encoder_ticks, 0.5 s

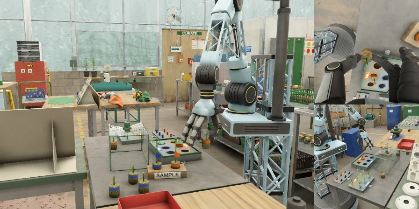R joints -35 12 20 133 -7 35 35, 320 361 110, 0 1 -100, 90 44 0, 30, tips 0 -28 176, 30 99 175, 0 26 178, -30 97 175. Torso joints 469. Base. Camera 549 1517 451, -1 -99 -16, -100 1 -1
1644,2190,2278,3563,1972,2446,2443,30,0,-28,176,30,99,175,0,26,178,-30,97,175,469,0,0,2048

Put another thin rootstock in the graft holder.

1721,2217,2219,3533,1972,2450,2407,16,0,-20,174,30,97,176,0,15,175,-30,94,176,469,0,0,2048
